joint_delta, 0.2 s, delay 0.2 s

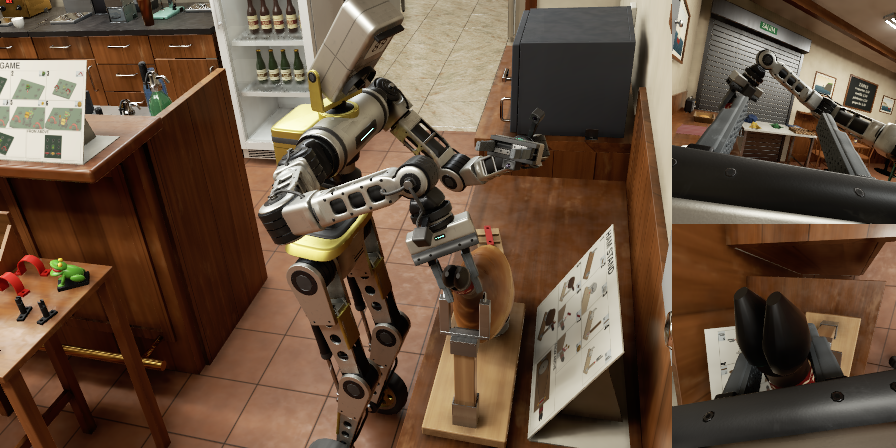R joints 114 66 -90 73 81 -91 -109, 524 -506 411, 41 -15 -90, -85 -42 -32, 40. L joints 46 -2 -21 81 119 -65 120, 465 -87 465, -18 -90 40, -98 21 1, 70. Torso joints 472. Base. Camera 813 -1372 1122, -44 73 -53, 89 45 -11

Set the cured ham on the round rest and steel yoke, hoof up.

R463518509474539542461490 L500501500502500500501500 B500500500
